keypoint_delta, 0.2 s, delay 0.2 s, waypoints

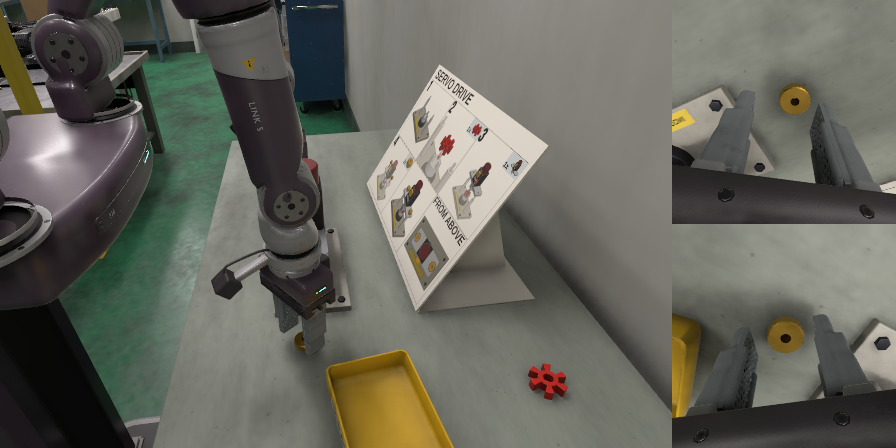R -64 455 418, -1 100 0, -69 0 73, 46. L -112 422 754, 0 100 0, 49 0 87, 46. Base. Camera 489, -2 55 83, 100 4 0

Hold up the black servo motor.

R501455496489501492513501510 L479400459494501537504501464 B501500500
